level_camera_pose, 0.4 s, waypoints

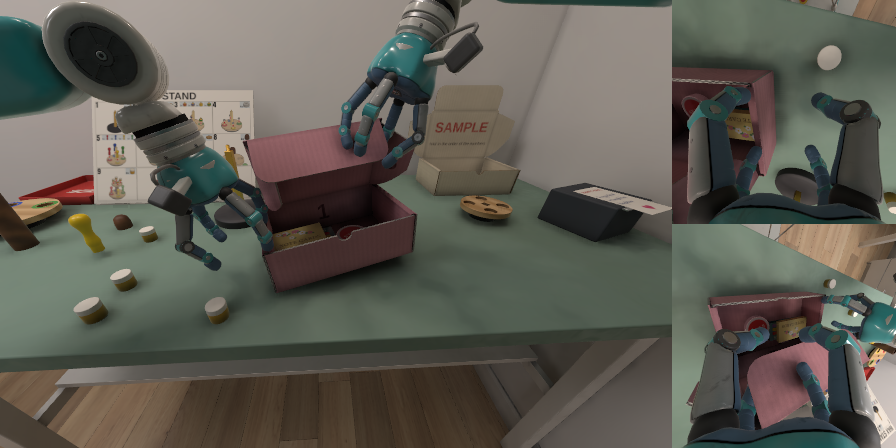R 45 65 316, -40 91 -14, -83 -29 48, 47, tips 0 -31 123, 31 0 123, 0 30 123, -31 0 123. L -139 179 270, 27 96 10, -44 21 -87, 81, tips 0 47 123, 54 0 123, 0 -48 122, -46 0 123. Base. Head -3 30. Camera 1103, 0 50 87, 100 0 0
R511516329460591486417471548047t500500500i500500500m500500500r500500500 L465545317527596510456521413081t500500500i500500500m500500500r500500500 B500500500 E500500

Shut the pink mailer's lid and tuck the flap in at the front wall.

R515522331453587486422465551077t500499500m500529501r523500493 L466547317525597507455518412067i489500499m500504503r499500500
